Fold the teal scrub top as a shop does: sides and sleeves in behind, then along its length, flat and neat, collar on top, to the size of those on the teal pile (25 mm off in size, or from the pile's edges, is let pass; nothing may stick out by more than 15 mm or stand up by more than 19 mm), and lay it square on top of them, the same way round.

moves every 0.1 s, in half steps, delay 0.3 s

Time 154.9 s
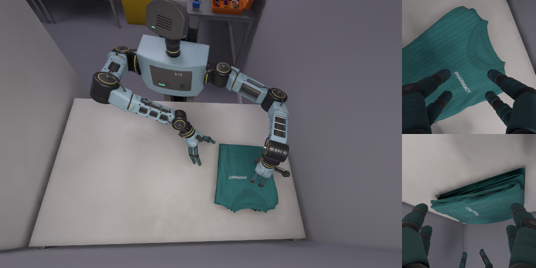C564 R523722333555577467551500586112t519434631i519566631m481566631r481434631e422652365 L583711299504599485457488411051t519533631i519466631m481466631r481533631e596677380

L500556461510466509500
L500564461510468502500
L499572463508472499500
L497576464507474497500
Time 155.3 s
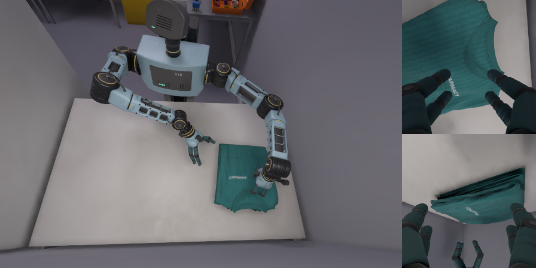C564 R523722333555577467551500586112t519434631i519566631m481566631r481434631e422652365 L583720293499600493477493403051t519533631i519466631m481466631r481533631e590678372

L497576469505476498500
L499568472504480498500
L498548481502486499500
hold
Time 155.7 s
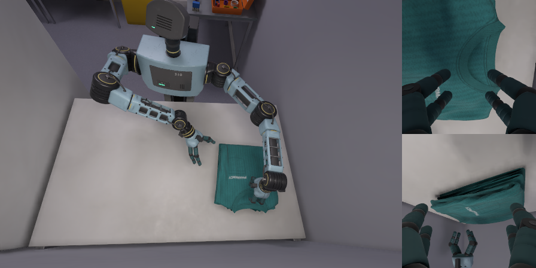C564 R523722332555577467551500586112t519434631i519566631m481566631r481434631e422652365 L584732286500600499493499400051t519533631i519466631m481466631r481533631e582681364

hold
hold
hold
hold
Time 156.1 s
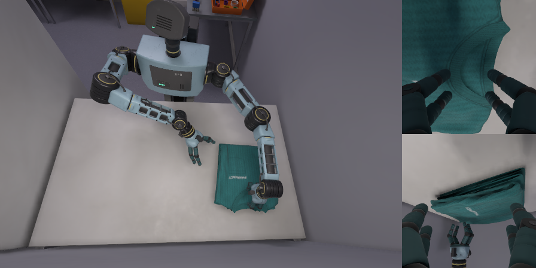C564 R523722332555577467551500586112t519434631i519566631m481566631r481434631e422652365 L584739284500600500499500400051t519533631i519466631m481466631r481533631e578683361

L497510503
L498522505
L498534505
L498540505
L497540503
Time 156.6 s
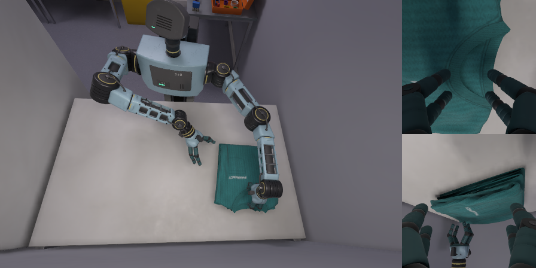C564 R523722333555577468551500586112t519434631i519566631m481566631r481434631e422652365 L584740284500600500499500400051t519533631i519466631m481466631r481533631e578684361

L498536505
L497524503
hold
hold
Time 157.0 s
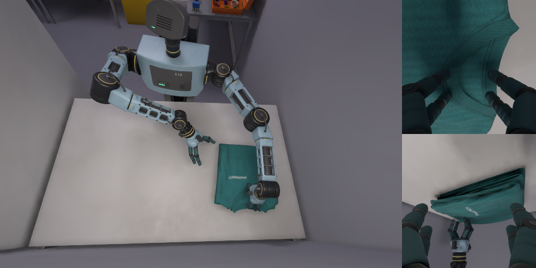C564 R523722333555577468551500586112t519434631i519566631m481566631r481434631e422652365 L584746284500600500499500400051t519533631i519466631m481466631r481533631e577687361

L499500503
Lm500500499
hold
L499502503500500500500i500501500
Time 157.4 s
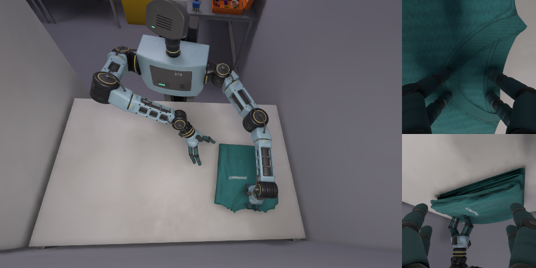C564 R523722333555577467551500586112t519434631i519566631m481566631r481434631e422652365 L583748284500600500499500400051t519533631i519466631m481466631r481533631e577687361

L499504503m500501500
hold
L499504503
hold
hold
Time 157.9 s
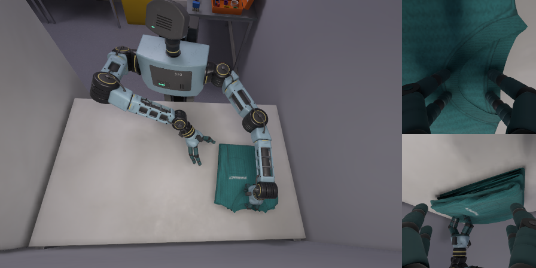C564 R523722333555577467551500586112t519434631i519566631m481566631r481434631e422652365 L584749284500600500499500400051t519533631i519466631m481466630r481533631e576687360

hold
Lt500495500i500505500m500505501r500495500
hold
Lt500495500r500495500
Lt500495500i500505500m500505500r500495500
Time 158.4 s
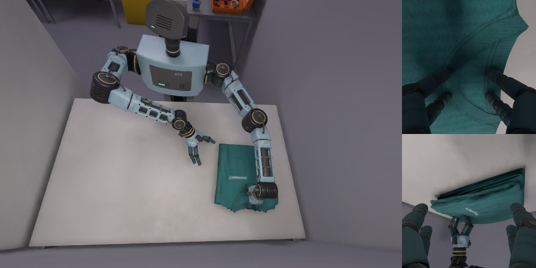C564 R523722333555577467551500586112t519434631i519566631m481566631r481434631e422652365 L584749284500600500499500400051t519533631i519467631m481466631r481533631e576687360

Lt500495500i500505500m500505500r500495500
Lt500495500i500505500m500505500r500494500
Lt500495500i500505500m500505500r500494500
Lt500495500i500505500m500505500r500494500
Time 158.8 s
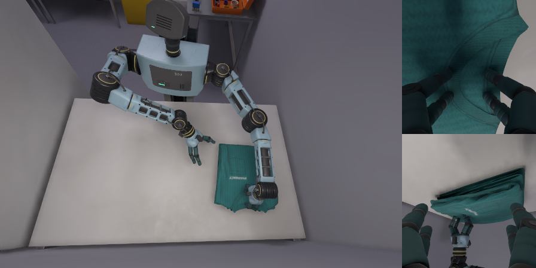C564 R523722333555577467551500586112t519434631i519566631m481566631r481434631e422652365 L584749284500600500499500400041t519527631i519470631m481469631r481528631e576687360

Lt500495500i500505500m500505500r500494500
Lt500495500i500505500m500506500r500494500
Lt500495500i500505500r500494500
Lt500495500i500505500m500506500r500494500
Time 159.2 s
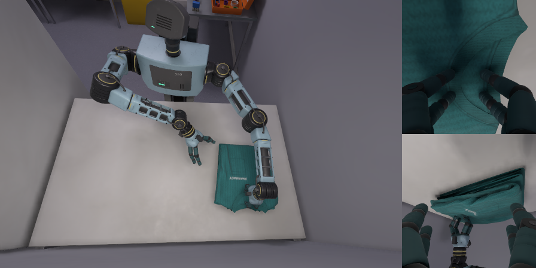C564 R523722333555577467551500586112t519434631i519566631m481566631r481434631e422652365 L584749284500600500499500400031t519521631i519474631m481473631r481521631e576687360

Lt500495500i500505500m500506500r500494500
Lt500495500i500506500m500506500r500494500
Lt500495500i500506500m500506500r500494500
Lt500495500i500506500m500506500r500494500
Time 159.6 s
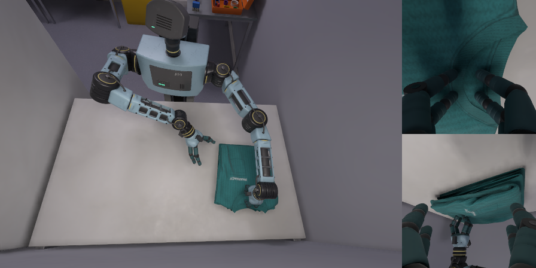C564 R523722333555577467551500586112t519434631i519566631m481566631r481434631e422652365 L584749284500600500499500400021t519515631i519478631m481477631r481515631e576687360

Lt500495500i500506500m500506500r500494500
Lt500495500i500506500m500506500r500494500
Lt500495500i500507499m500507499r500493499
Lt500495500i500507499m500507499r500493499
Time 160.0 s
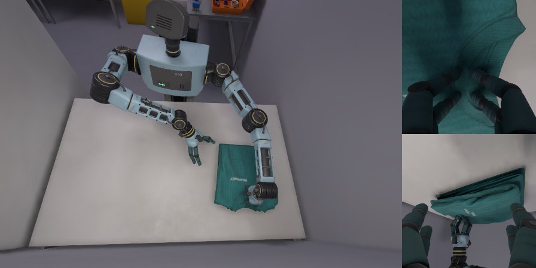C564 R523722333555577467551500586112t519434631i519566631m481566631r481434631e422652365 L584749284500600500499500400012t519509631i519482632m481482632r481509632e576688360

Lt500494500i500507499m500508499
Li500507499m500505499
Li500505499m500503499
Lt500488493i500520491m500520491r500480489
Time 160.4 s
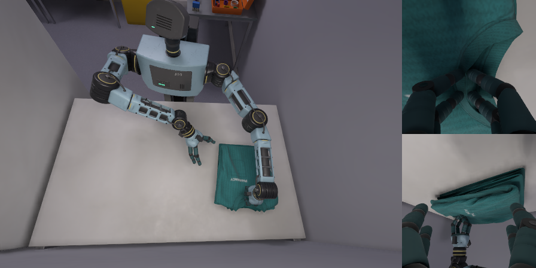C564 R523722333555577467551500586112t519434631i519566631m481566631r481434631e422652365 L584749284500600500499500400002t519504632i519486632m481485632r481505632e576687360

Lt500478486i500534480m500535480r500466477
Lt500471478i500544467m500544467r500459464
Li500543468m500544468r500460465
Lt500472479r500461465
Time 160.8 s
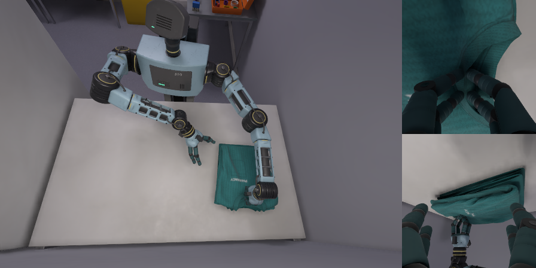C564 R523722333555577467551500586112t519434631i519566631m481566631r481434631e422652365 L584749284500600500499500400000t519502632i519486632m481486632r481502632e576687360

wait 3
L497500499t500476483i500539473m500539473r500465471
L498500495t500496494i500519489m500520489r500488489
L498500490t500521499i500492498m500492498r500518499
L499500487t500528500i500481499m500482499r500530499
L498498486t500530501i500475501m500477500r500533500
L497496488t500517500i500476500m500478500r500522500
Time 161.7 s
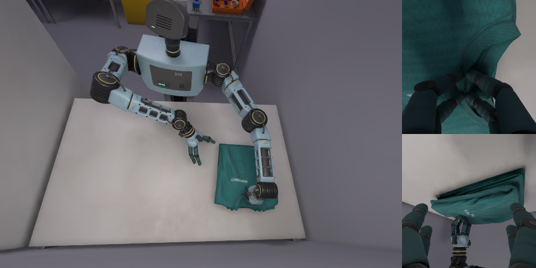C564 R523722333555577467551500586112t519434631i519566631m481566631r481434631e422652365 L584749283500600500499500400000t519504630i519488631m481487631r481503631e575687359

L497494493t500507500i500483499m500484499r500509500
L498494496t500500501i500489499r500501500
L497494499t500497500i500504500m500505500r500495500
Lt500491499i500519499m500518499r500486498
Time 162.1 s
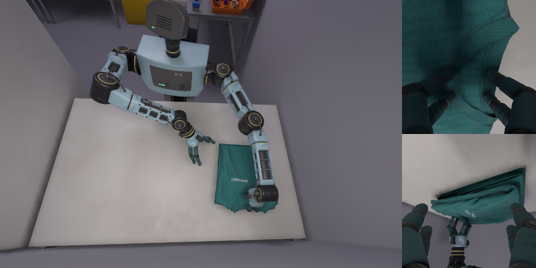C564 R523722332555577467551500586112t519434631i519566631m481566631r481434631e422652365 L584749281499600500499500400051t519533631i519466631m481466631r481533631e569687356

Lt500485496i500530495m500529495r500477494
Lt500485496i500529493m500528493r500477493
Lt500490498i500516496m500516496r500486497
Lt500510503i500486504m500486504r500515504
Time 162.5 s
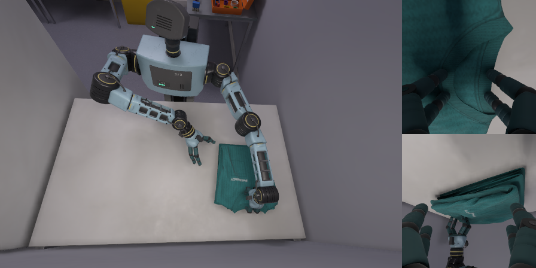C564 R523722333555577467551500586112t519434631i519566631m481566631r481434631e422652365 L583749280500600500499500400042t519528630i519470630m481471630r481526630e567686355

Lt500515504i500478506m500478506r500522506
hold
hold
hold
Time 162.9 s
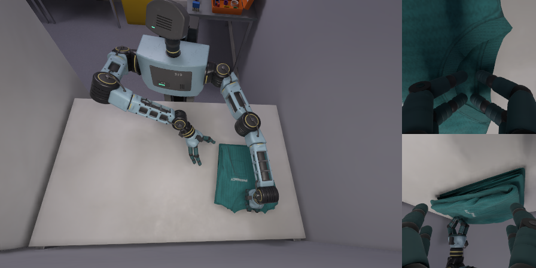C564 R523722333555577468551500586112t519434631i519566631m481566631r481434631e422652365 L584749280500600500499500400022t519522630i519484628m481484628r481516628e567686355

hold
L499478507t500497499i500504499m500504499r500496499
L498458510t500493498i500510498m500510498r500490498
L498444514t500490498i500515497m500515497r500485497
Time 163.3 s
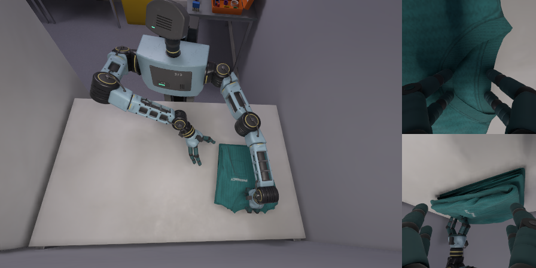C564 R523722333555577468551500586112t519434631i519566631m481566631r481434631e422652365 L584749280500600500499500400047t519532631i519469631m481469631r481531631e567686355

L496444520t500500501i500499501m500499501r500501501
L497450532t500504501m500494501r500506501
L497458547
L497464571
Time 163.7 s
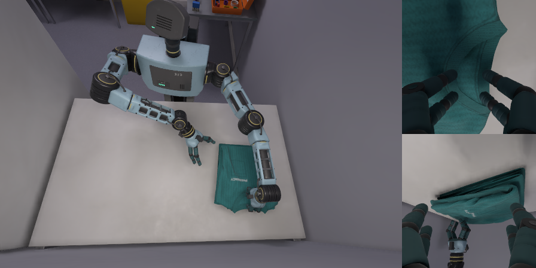C564 R523722333555577468551500586112t519434631i519566631m481566631r481434631e422652365 L584742281500600500499500400029t519524630i519479629m481479629r481521629e572684357

L498468593i500498500
L498472613
L498476623
L497482626
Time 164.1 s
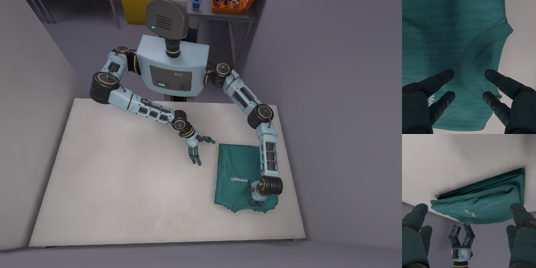C564 R523722332555577468551500586112t519434631i519566631m481566631r481434631e422652365 L583736290500600499499499400042t519530631i519471631m481471631r481529631e586683367

L496490624
L497494620
L497498615
L496502609
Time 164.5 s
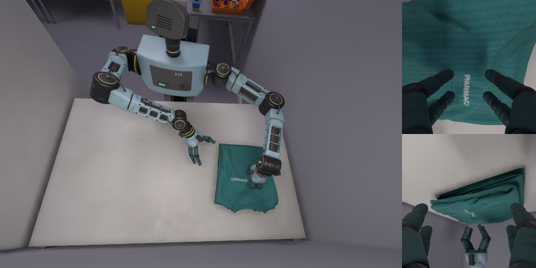C564 R523722333555577468550500586112t519434631i519566631m481566631r481434631e422652365 L583732309501600499499499400043t519530631i519471631m481470631r481530631e599681385

L497504606
L497506600
L497508596
L496510589
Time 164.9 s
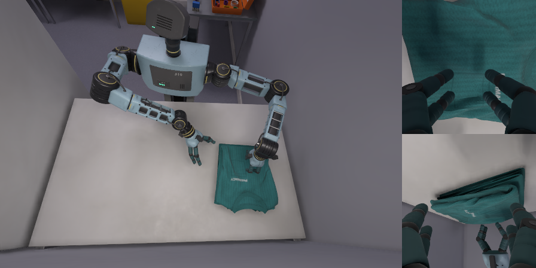C564 R523722333555577468551500586112t519434631i519566631m481566631r481434631e422652365 L583733327500600499499499400043t519530631i519471631m481470631r481530631e605679401

L497512582e505486575
L498512573e501490565
L497512563e499496557
L497508543e498496536
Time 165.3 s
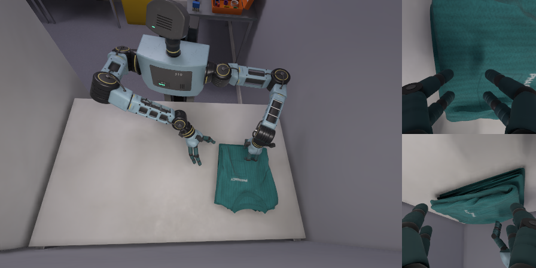C564 R523722333555577468551500586112t519434631i519566631m481566631r481434631e422653365 L583734342500600499499499400043t519530631i519471631m481470631r481530631e606676415

hold
hold
hold
hold
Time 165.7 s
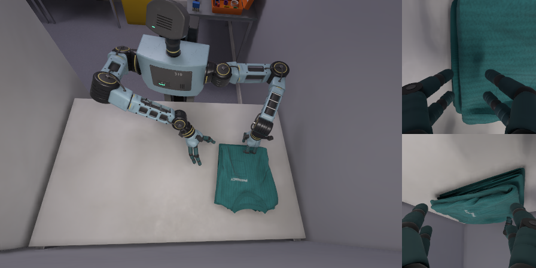C564 R523722333555577468551500586112t519434631i519566631m481566631r481434631e422652365 L583736349500600499499499400043t519530631i519471631m481470631r481530631e606675422

hold
L499512503t500498500i500504499m500503500r500497500
L500526504t500493498i500512497m500511498r500489498
L498542505t500497500i500505499m500504500r500496500
L498550505t500492498i500512497m500512497r500488497
